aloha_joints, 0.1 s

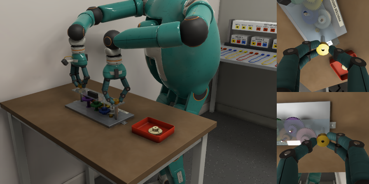R joints 91 22 -77 69 85 -82 131, 504 25 99, -1 0 -100, 42 -91 0, 18, tips 0 -20 145, 12 16 146, -12 15 146. L joints 67 71 -63 112 -99 82 -132, 420 268 99, -1 0 -100, -99 13 1, 17, tips 0 20 145, 12 -14 147, -12 -16 146. Torso joints 473. Base. Camera 741 1223 506, -38 -86 -35, -92 40 0
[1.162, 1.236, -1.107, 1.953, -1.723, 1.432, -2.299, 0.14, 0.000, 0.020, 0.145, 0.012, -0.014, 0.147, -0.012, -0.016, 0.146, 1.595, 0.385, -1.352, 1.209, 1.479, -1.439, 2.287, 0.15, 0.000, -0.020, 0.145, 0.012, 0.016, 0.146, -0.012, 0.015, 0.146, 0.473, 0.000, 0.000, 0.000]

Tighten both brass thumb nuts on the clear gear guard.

[1.176, 1.238, -1.125, 1.955, -1.723, 1.425, -2.729, 0.02, 0.000, 0.004, 0.139, 0.012, 0.000, 0.141, -0.012, -0.004, 0.142, 1.589, 0.378, -1.340, 1.202, 1.465, -1.450, 2.721, 0.03, 0.000, -0.004, 0.139, 0.012, 0.004, 0.142, -0.012, 0.003, 0.142, 0.473, 0.000, 0.000, 0.000]
